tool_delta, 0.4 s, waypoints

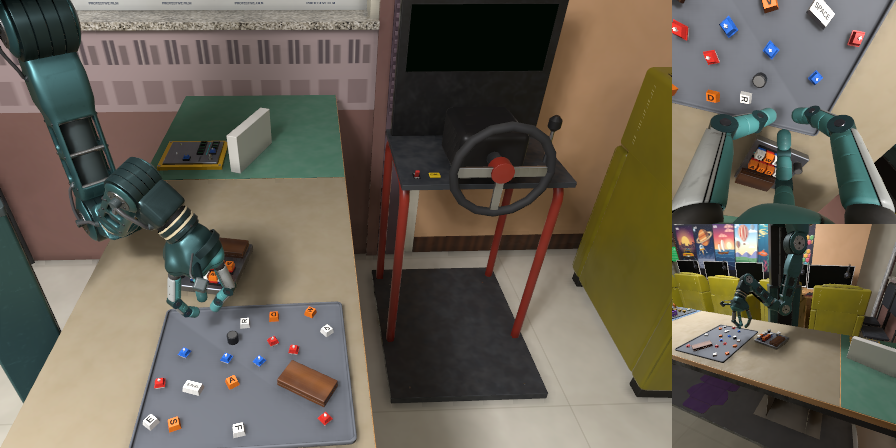R -224 620 626, 0 100 0, -99 0 16, 23, tips 0 -20 152, 17 10 152, -17 10 153. Base. Camera 1495, 0 58 81, 100 -1 0

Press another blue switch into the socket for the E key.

R558513519500501524501t500500500i501501500m500500500 B501500500
